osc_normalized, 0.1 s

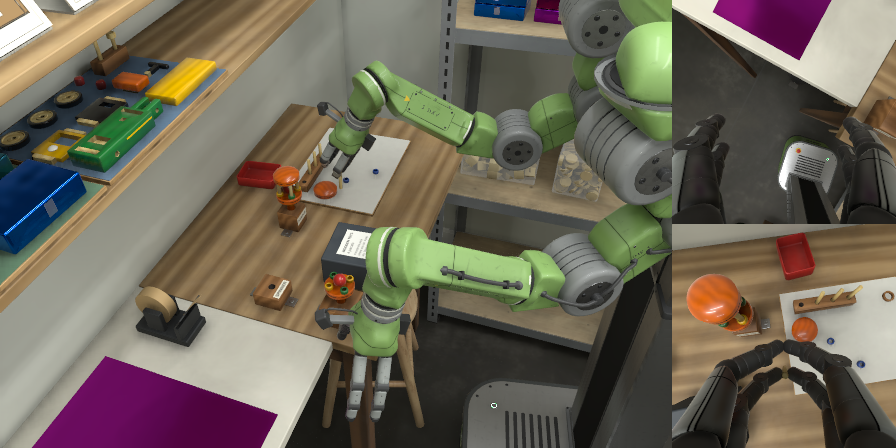R 571 -203 139, 42 -14 -90, -32 -95 0, 0, tips 18 -7 146, 18 6 146, -18 11 147, -18 -9 147. L 430 342 151, 25 7 -97, 26 -96 0, 126, tips 18 74 147, 18 -74 147, -18 -74 147, -18 74 147. Base. Camera 305 907 979, 18 -73 -66, -98 -18 -7

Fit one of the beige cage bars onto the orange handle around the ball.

[-0.035, 0.135, 0.021, -0.002, -0.005, 0.097, 1.00, 0.000, 0.000, 0.000, 0.000, 0.000, 0.000, 0.000, 0.000, 0.000, 0.000, 0.000, 0.000, 0.000, 0.000, 0.000, 0.000, 0.000, 0.000, -1.00, 0.000, 0.000, 0.000, 0.000, 0.000, 0.000, 0.000, 0.000, 0.000, 0.000, 0.000, 0.000, 0.000, 0.000, 0.000]
